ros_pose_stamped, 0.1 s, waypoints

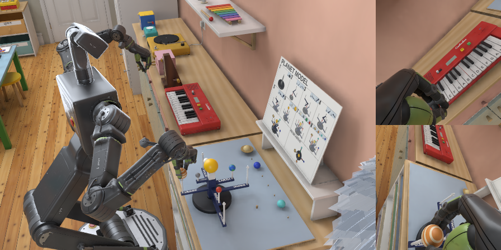R 189 -436 955, 0 0 -100, 73 69 0, 30, tips 14 22 124, 24 67 126, 6 67 125, -10 43 56, -22 42 51. L 388 312 1016, 0 0 -100, -91 42 0, 0, tips 15 -43 124, 24 -51 125, 5 -51 125, -10 -41 61, -22 -40 55. Base. Camera -257 -1346 1802, 39 74 -54, 87 -50 -5
right_pose: {position: {x: 0.1891, y: -0.4358, z: 0.9554}, orientation: {x: 0.396, y: 0.918, z: 0.001, w: 0.000}}
right_gripper: {position: 0.0305}
right_thumb: {thumb_x: 0.0141, thumb_y: 0.0216, thumb_z: 0.1241}
right_index: {index_x: 0.0238, index_y: 0.0672, index_z: 0.1257}
right_middle: {middle_x: 0.0065, middle_y: 0.0669, middle_z: 0.1247}
right_ring: {ring_x: -0.0101, ring_y: 0.0426, ring_z: 0.0559}
right_little: {little_x: -0.0218, little_y: 0.0415, little_z: 0.0510}
left_pose: {position: {x: 0.3884, y: 0.3119, z: 1.0155}, orientation: {x: -0.539, y: 0.843, z: 0.000, w: 0.001}}
left_gripper: {position: 0.0000}
left_thumb: {thumb_x: 0.0149, thumb_y: -0.0426, thumb_z: 0.1238}
left_index: {index_x: 0.0235, index_y: -0.0510, index_z: 0.1253}
left_middle: {middle_x: 0.0055, middle_y: -0.0506, middle_z: 0.1247}
left_ring: {ring_x: -0.0097, ring_y: -0.0413, ring_z: 0.0606}
left_little: {little_x: -0.0216, little_y: -0.0403, little_z: 0.0551}
base: {forward: 0.0000, left: 0.0000, turn_left: 0.000}

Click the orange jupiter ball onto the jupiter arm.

right_pose: {position: {x: 0.1870, y: -0.4361, z: 0.9547}, orientation: {x: 0.400, y: 0.917, z: 0.000, w: 0.001}}
right_gripper: {position: 0.0157}
right_thumb: {thumb_x: 0.0171, thumb_y: 0.0356, thumb_z: 0.1211}
right_index: {index_x: 0.0227, index_y: 0.0589, index_z: 0.1233}
right_middle: {middle_x: 0.0063, middle_y: 0.0609, middle_z: 0.1227}
right_ring: {ring_x: -0.0102, ring_y: 0.0426, ring_z: 0.0558}
right_little: {little_x: -0.0210, little_y: 0.0405, little_z: 0.0521}
left_pose: {position: {x: 0.3882, y: 0.3119, z: 1.0156}, orientation: {x: -0.545, y: 0.838, z: 0.001, w: 0.001}}
left_gripper: {position: 0.0002}
left_thumb: {thumb_x: 0.0151, thumb_y: -0.0452, thumb_z: 0.1230}
left_index: {index_x: 0.0236, index_y: -0.0486, index_z: 0.1249}
left_middle: {middle_x: 0.0063, middle_y: -0.0485, middle_z: 0.1241}
left_little: {little_x: -0.0204, little_y: -0.0400, little_z: 0.0553}
